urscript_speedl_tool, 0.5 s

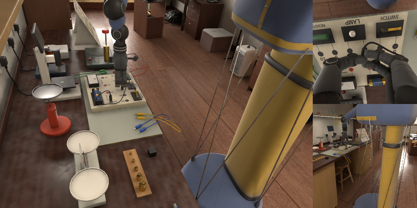R -129 600 963, 0 100 -1, 19 -1 -98, 0, tips 0 -5 154, 15 7 156, -15 3 157. Base. Camera 1431, 5 59 81, 100 -9 0

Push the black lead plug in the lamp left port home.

speedl(in_tool([-0.001, 0.001, -0.014, 0.00, 0.00, 0.00]), a=5)
rq_move(255)
set_thumb([0.000, 0.000, 0.000])
set_index([0.000, -0.002, 0.001])
set_middle([0.000, 0.000, 0.000])
set_base([0.000, 0.000, 0.000])
